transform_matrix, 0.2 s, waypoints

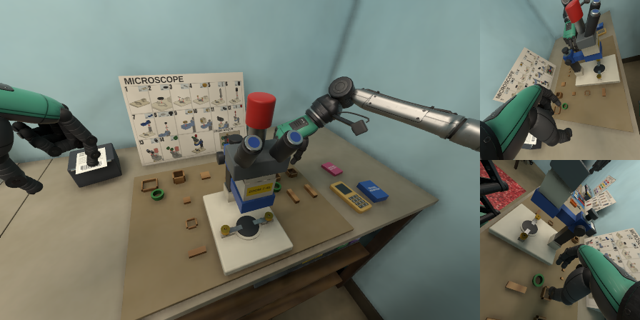R 549 -260 126, 12 1 -99, 1 100 1, 48, tips 15 16 124, 24 78 125, 6 78 125, -10 41 66, -22 40 59. L 430 163 262, 0 1 -100, -66 75 0, 34, tips 15 -13 124, 15 -80 126, 6 -44 74, -10 -40 66, -21 -39 59. Base. Head -14 26. Camera 182 -23 442, 76 -22 -61, -24 -97 5
right matrix: -0.993 0.013 0.116 0.549 0.014 1.000 0.007 -0.260 -0.116 0.009 -0.993 0.126; gripper: 0.048; thumb: 0.015 0.016 0.124; index: 0.024 0.078 0.125; middle: 0.006 0.078 0.125; ring: -0.010 0.041 0.066; little: -0.022 0.040 0.059
left matrix: -0.748 -0.664 0.004 0.430 -0.664 0.748 0.009 0.163 -0.009 0.004 -1.000 0.262; gripper: 0.034; thumb: 0.015 -0.013 0.124; index: 0.015 -0.080 0.126; middle: 0.006 -0.044 0.074; ring: -0.010 -0.040 0.066; little: -0.021 -0.039 0.059
base: 0.000 0.000 0.000
head: -0.250 0.452

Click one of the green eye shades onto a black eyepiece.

right matrix: -0.999 0.031 0.028 0.551 0.031 1.000 -0.004 -0.256 -0.029 -0.003 -1.000 0.081; gripper: 0.047; index: 0.023 0.078 0.125; little: -0.021 0.039 0.059
left index: 0.015 -0.081 0.126; ring: -0.010 -0.040 0.065
head: -0.249 0.453
